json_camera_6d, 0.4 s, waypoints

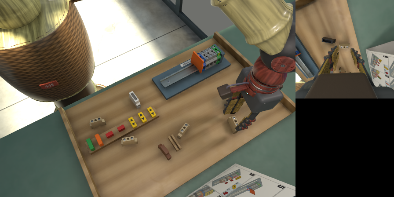R 252 52 596, 6 50 87, 23 84 -49, 44. Camera 644, -5 -50 -87
{"arm": {"position": [0.252, 0.052, 0.596], "rotation": [0.972, -0.225, 0.064, 0.226, 0.839, -0.495], "gripper": 0.044}}

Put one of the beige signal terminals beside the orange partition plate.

{"arm": {"position": [0.253, 0.063, 0.615], "rotation": [0.973, -0.224, 0.063, 0.225, 0.839, -0.495], "gripper": 0.044}}
